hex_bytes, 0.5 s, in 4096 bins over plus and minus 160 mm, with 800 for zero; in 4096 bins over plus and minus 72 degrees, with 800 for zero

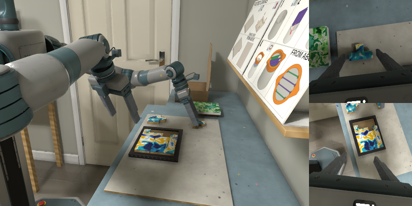R -103 304 729, 24 91 35, 83 0 -56, 97. L 203 447 1034, 42 90 -8, -17 0 -99, 109. Base. Camera 492, 0 34 94, 100 0 0

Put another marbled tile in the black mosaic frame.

8008008008008008003D97EB8028298007FC80161F800800800
